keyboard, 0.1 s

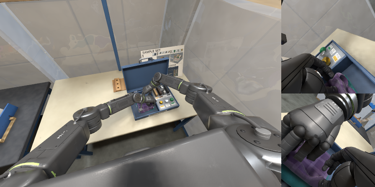R 51 667 438, 0 100 0, -95 0 -31, 18, tips 13 23 104, 21 53 105, 5 55 105, -8 34 54, -18 33 47. L 89 669 356, 20 98 7, -93 21 -30, 18, tips 13 -23 104, 21 -53 106, 6 -55 105, -8 -34 53, -18 -33 48. Base. Head -15 55. Camera 1542, 0 82 57, 100 0 0

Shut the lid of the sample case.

R> r7 i1 z9 index 0 -1 0 L> r3 z9 index 0 1 0
